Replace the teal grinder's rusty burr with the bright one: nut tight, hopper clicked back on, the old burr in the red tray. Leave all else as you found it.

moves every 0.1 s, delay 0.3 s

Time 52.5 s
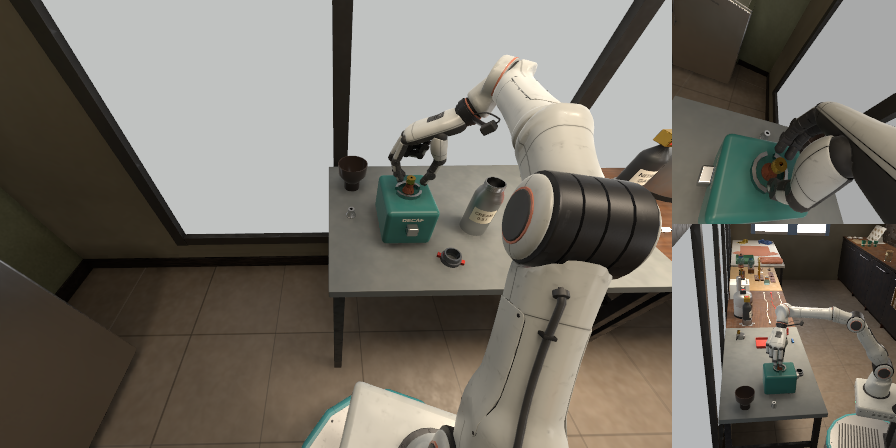C546 R554609404498600499411499545043t521534676i534598678m509598678r486557594l469556585e559549297

R500499498502534499500
R500498498502530498500
R500498499501529498500
R499498499501527499500
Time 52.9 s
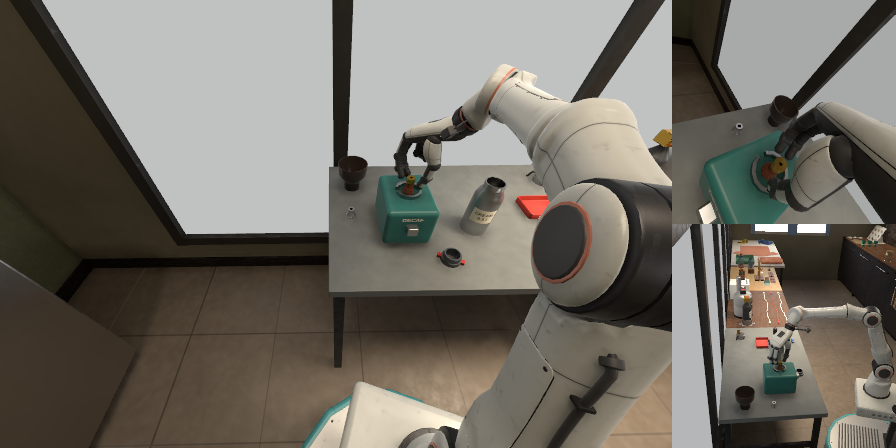C546 R554609403498600500451499587042t521535676i534598678m509598678r486557594l469556585e552539279

R499499499501526499500
R500499498501526498500
R500499498500526498500
R500499499500526499500
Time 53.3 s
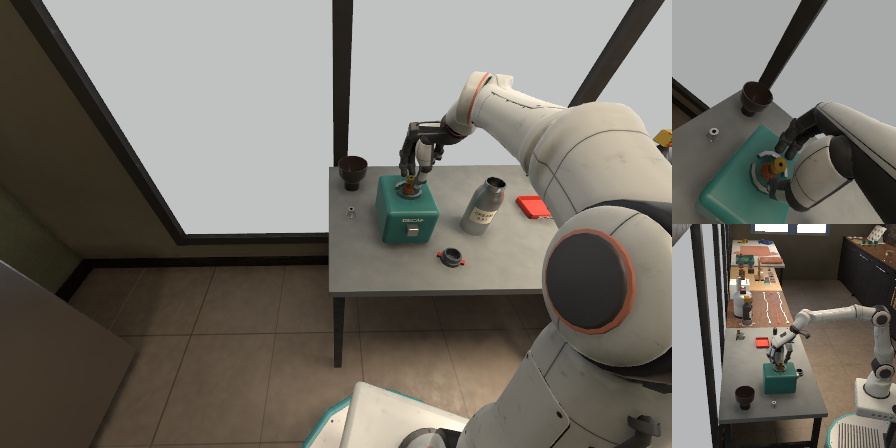C546 R554609404498600501491499600042t521535676i534598678m509598678r486557594l469556585e548535270

R500498500500527499500
R500498500500527498500
R500498500500530498500
R500499500500535498500
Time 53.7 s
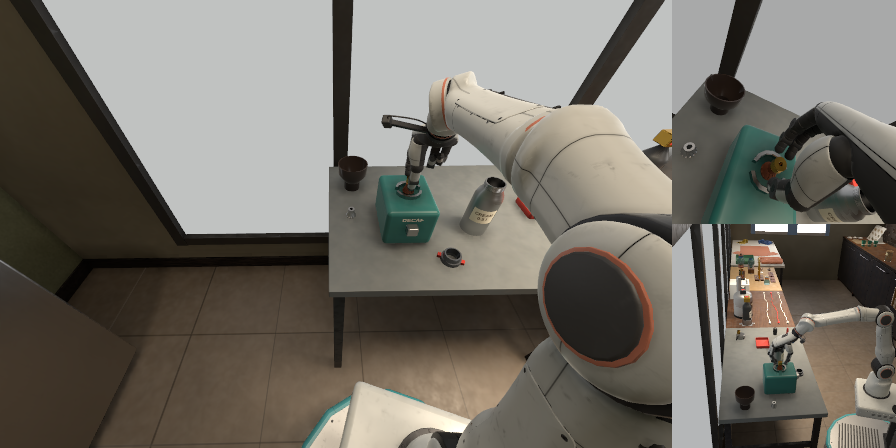C546 R554609403499600501530499595042t521535676i534598678m509598678r486557594l469556585e545534267

R500499500499538498500
R500499500499537498500
R500499500499535499500
R500500500499532499500
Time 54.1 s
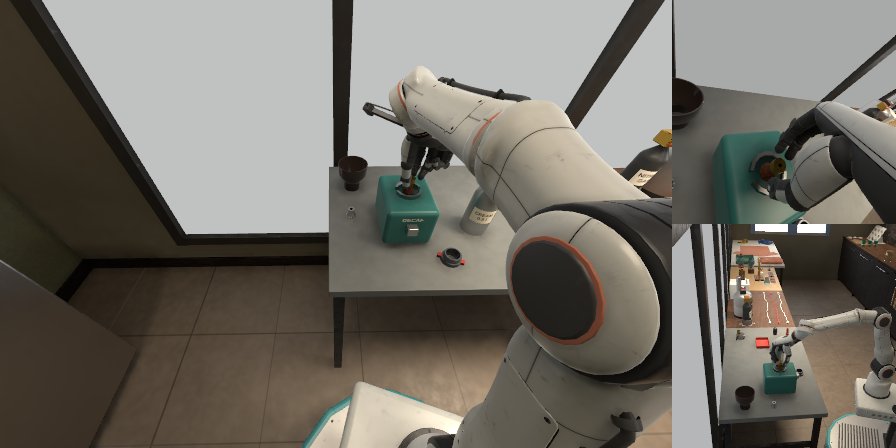C546 R553609404500600502571499571042t521535676i534598678m509598678r486557594l469556585e543535271

R500500500499523499500
R500500499
hold
R501498498499500500500
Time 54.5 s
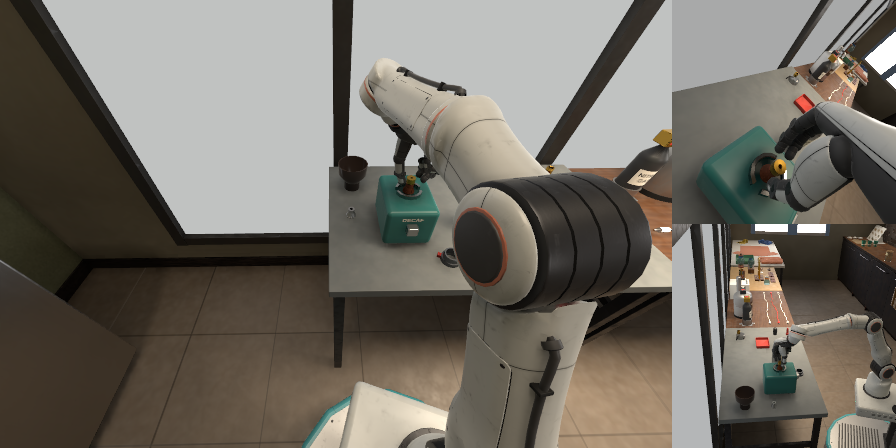C546 R553608404501600502596499529042t521535676i534598678m509598678r486557594l469556585e539541285

hold
hold
Rt500505500i500495500m500495500
Rt500510500i500490500m500489500
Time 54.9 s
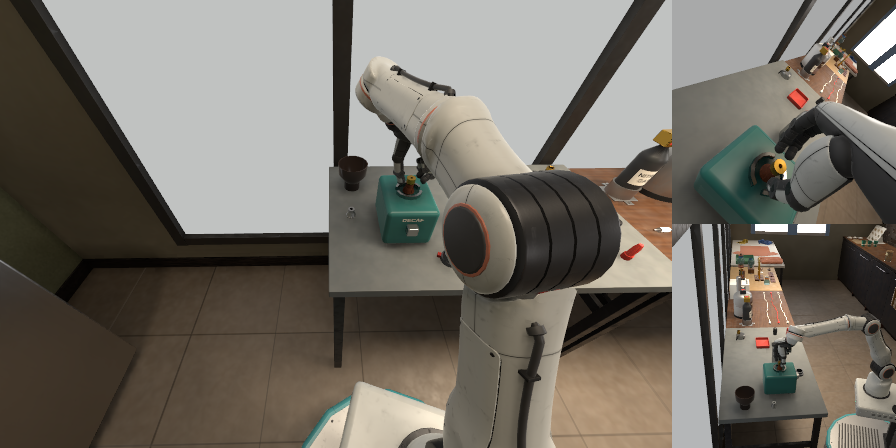C546 R553608404501600501597499524042t521535676i534598678m509598678r486557594l469556585e538543288

Rt500511500i500489500m500489500
Rt500510500i500488500m500488500
Rt500499500i500495500m500495500
Rt500496500i500495500m500495500
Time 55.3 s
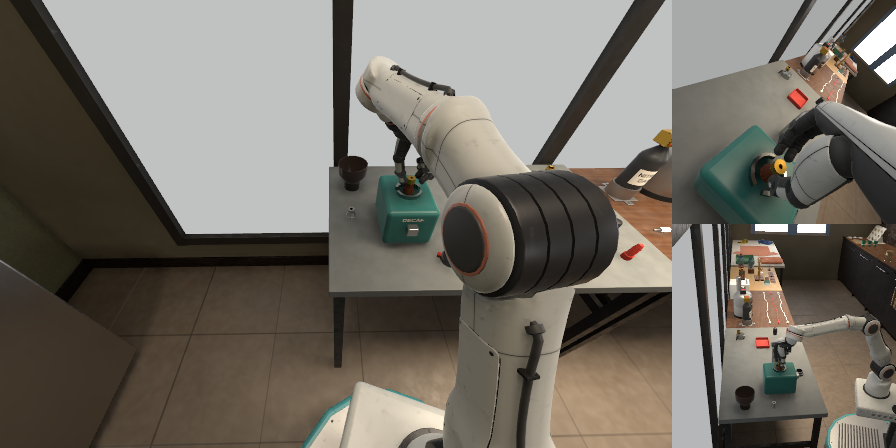C546 R553608404501600500597499524028t521542676i534591678m509591678r486557594l469556585e538543288

R501499499t500503499i500500499m500499499
Rt501509498i499498499m500498498r500501497l501500498
Rr500500496l501501496
Rt500506499m500498499r500500496
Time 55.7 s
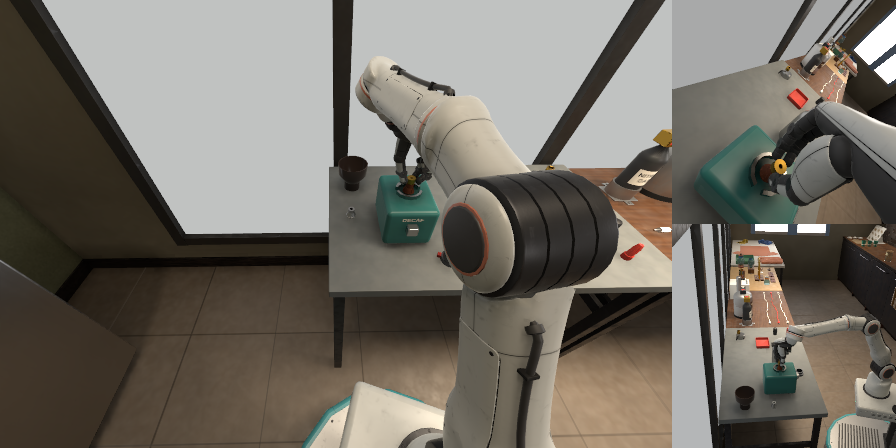C546 R553608404501600500597499524020t521542677i534583678m509583678r486557594l469556585e538543288

Rr500500496l501501496
Rt500507498i500497499m499496499r500500496l501501497
Rr500501496l500501497
Rt501508498r500501496l500501497
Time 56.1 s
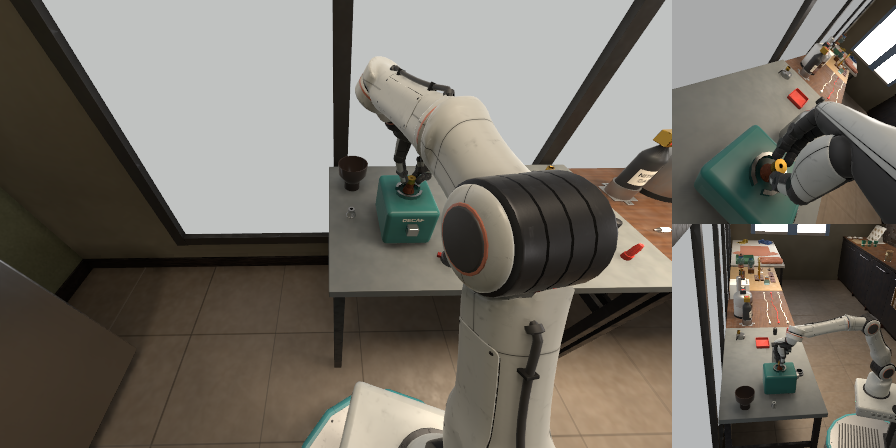C546 R553608404501600500597499524017t521545676i533583677m509584677r486557590l470557581e538543288

Rr500501496l500501497
Rr500501496l500501497
Rr500501496l500501497
Rt500509498i499497499l500501497
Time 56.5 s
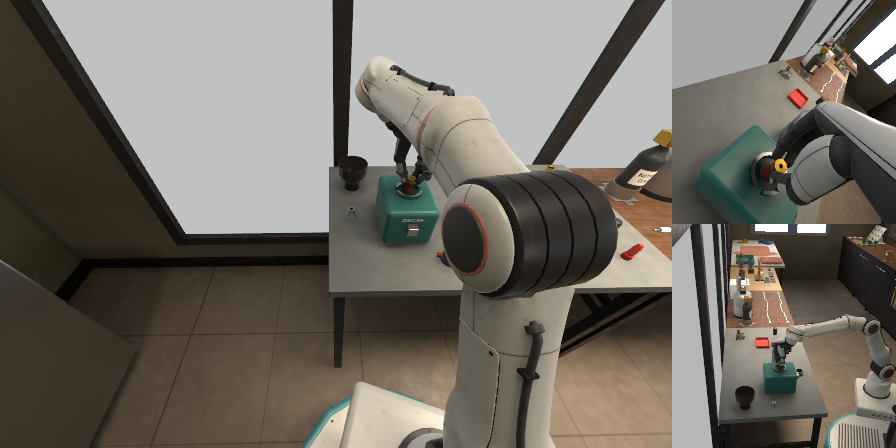C546 R553608404501600500597499524016t521545676i534582677m508582677r486558585l470558577e538543288

R501499499500494500500r499502498
R501499498500482500500
R502498498501472500500t501509498i499496499r499502499
R502499498501467501500t501511497m500496498
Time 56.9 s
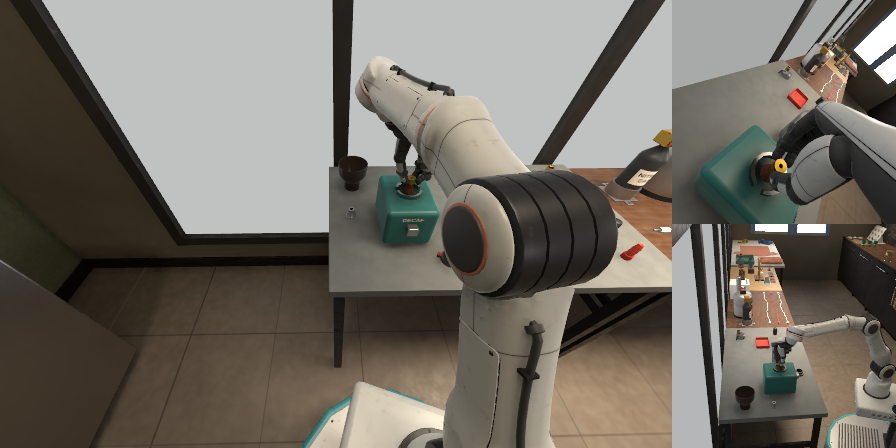C546 R553609404501600500597499525016t521545676i533582677m508582677r486559580l469560573e538543288

R502499498501463501500m500496499
R502499497501460501500
R502499497501461502500
R502499497501466502500
